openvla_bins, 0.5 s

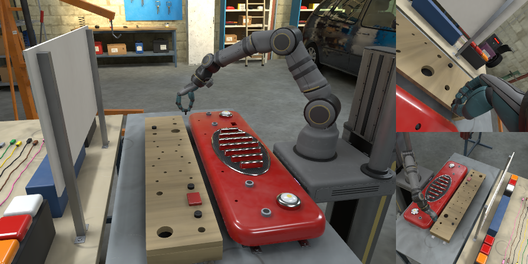R -53 -98 1229, 0 91 41, -100 0 -2, 12, tips 13 26 104, 18 50 105, 3 50 105. Base. Camera 1374, 0 -91 -41

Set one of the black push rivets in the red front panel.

161 137 115 128 114 121 0 128 129 127 128 127 127 128 127 128 128 128 128
